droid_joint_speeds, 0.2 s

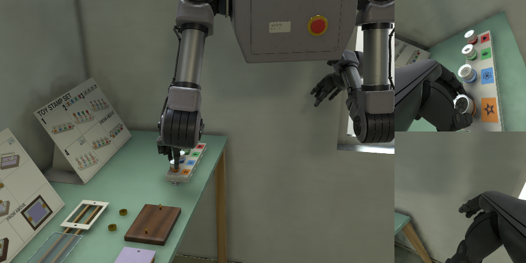R joints -23 0 137 21 -70 24, 361 -178 232, 10 57 -82, 98 -19 -1, 96, tips 15 -12 123, 26 105 124, 5 106 125, -16 106 122, -40 102 103. L joints -41 9 114 -11 -39 30, 239 334 58, 0 0 -100, -96 -26 0, 28, tips 14 -22 124, 22 -65 125, 5 -66 125, -12 -43 56, -28 -40 51. Torso joints 570. Base. Camera -1129 215 759, 92 2 -39, 1 -100 -4

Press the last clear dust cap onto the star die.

[0.00, -0.01, 0.00, 0.00, 0.00, -0.01, 0.00, 0.000, 0.000, 0.000, 0.000, 0.000, 0.000, 0.000, 0.000, 0.000, 0.000, 0.000, 0.000, 0.000, 0.000, 0.000, -0.01, -0.02, 0.00, -0.06, 0.04, 0.04, 0.71, 0.000, 0.000, 0.000, 0.000, -0.005, 0.000, 0.000, -0.005, 0.000, 0.000, 0.000, 0.000, 0.000, 0.000, 0.000, 0.001, 0.000, 0.000, 0.00]
